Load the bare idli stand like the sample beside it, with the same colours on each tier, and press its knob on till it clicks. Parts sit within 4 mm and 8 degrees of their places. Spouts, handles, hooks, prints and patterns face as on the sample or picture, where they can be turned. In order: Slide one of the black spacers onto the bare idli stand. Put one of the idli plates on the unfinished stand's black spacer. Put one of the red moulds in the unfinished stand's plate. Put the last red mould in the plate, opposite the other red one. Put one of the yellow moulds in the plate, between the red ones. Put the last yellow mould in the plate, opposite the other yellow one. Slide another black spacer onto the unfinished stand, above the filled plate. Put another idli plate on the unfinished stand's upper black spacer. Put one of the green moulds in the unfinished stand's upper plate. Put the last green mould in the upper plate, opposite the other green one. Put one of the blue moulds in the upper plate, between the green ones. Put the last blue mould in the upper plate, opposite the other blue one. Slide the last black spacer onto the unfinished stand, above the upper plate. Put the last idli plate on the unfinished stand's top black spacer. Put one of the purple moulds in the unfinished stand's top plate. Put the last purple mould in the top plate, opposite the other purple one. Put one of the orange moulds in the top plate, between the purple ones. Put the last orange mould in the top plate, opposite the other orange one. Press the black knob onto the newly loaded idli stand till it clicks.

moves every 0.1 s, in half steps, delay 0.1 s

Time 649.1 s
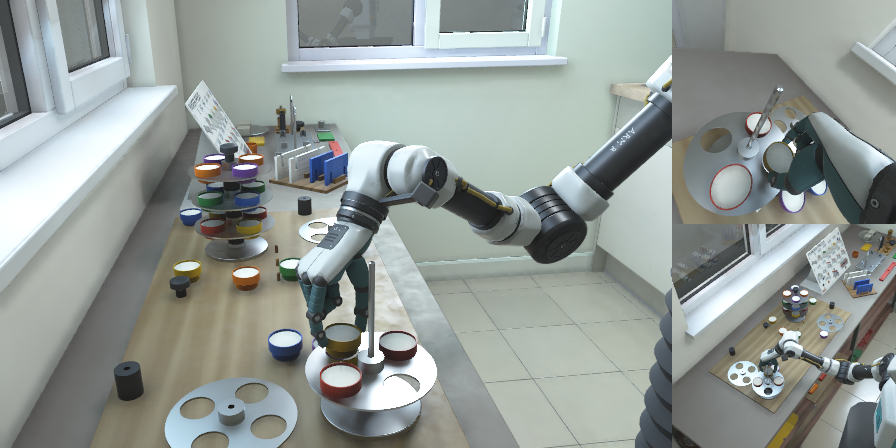C521 R501603415509598483421497439030t515515625i515574625m506545563r490543556l478541551e583586467

R502506498
hold
R502496500
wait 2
R502496498502500496500t500508499i501493499
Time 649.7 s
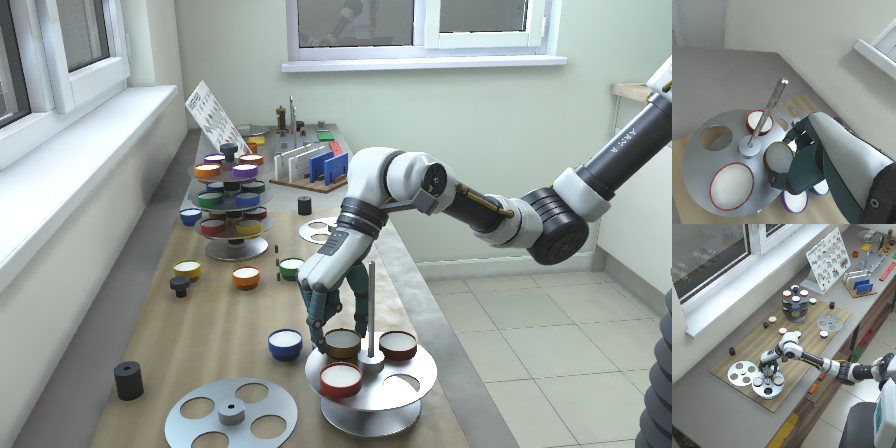C521 R501604415509598483421497439030t515515625i515574625m506545563r490543556l478541551e584587467

R502496498504500494500t501500500i500499500
Rt500498500i500502500
Rt500496500i500504500
R502492500t500491500i500512500m500499503r500499502l500499501
